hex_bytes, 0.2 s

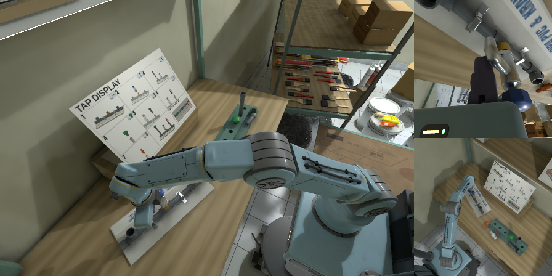R -204 612 232, 1 100 0, -11 0 99, 0. Camera 723, -3 76 65, 100 4 0

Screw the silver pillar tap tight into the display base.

8868EA7FD800800800FBC
